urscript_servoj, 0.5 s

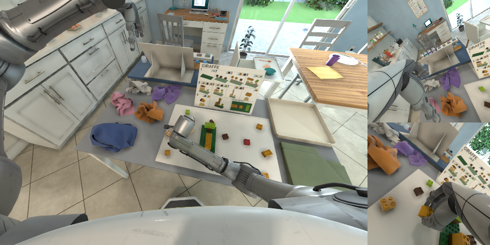R joints 21 9 -50 103 -14 -95 69, 553 -40 73, 1 0 -100, 96 -27 1, 26, tips 15 29 134, 25 71 135, 6 71 135, -11 45 63. L joints 82 51 -50 109 64 -97 68, 688 142 515, 0 0 -100, -100 0 0, 104, tips 9 10 133, 25 -112 135, 6 -113 135, -11 -113 131. Torso joints 795. Base. Camera 130 -3 724, 59 -4 -81, -6 -100 0
servoj([0.3609, 0.1651, -0.8753, 1.8012, -0.2399, -1.6609, 1.2006]) # right
rq_move(192) # right
set_thumb([0.015, 0.029, 0.134]) # right
set_index([0.025, 0.071, 0.135]) # right
set_middle([0.006, 0.071, 0.135]) # right
set_ring([-0.011, 0.045, 0.063]) # right
servoj([1.4305, 0.8909, -0.8737, 1.8956, 1.1157, -1.6970, 1.1831]) # left
rq_move(0) # left
set_thumb([0.009, 0.010, 0.133]) # left
set_index([0.025, -0.112, 0.135]) # left
set_middle([0.006, -0.113, 0.135]) # left
set_ring([-0.011, -0.113, 0.131]) # left
set_torso([0.795])
set_base([0.000, 0.000, 0.0000])

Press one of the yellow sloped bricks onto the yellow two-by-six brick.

servoj([0.3294, 0.5754, -0.8730, 2.1965, 0.2273, -1.3739, 0.7107]) # right
rq_move(228) # right
set_thumb([0.017, 0.055, 0.125]) # right
set_index([0.024, 0.058, 0.132]) # right
set_middle([0.006, 0.057, 0.130]) # right
set_ring([-0.011, 0.047, 0.060]) # right
servoj([1.4291, 0.8909, -0.8748, 1.8957, 1.1140, -1.6959, 1.1829]) # left
set_base([0.000, 0.000, 0.0002])
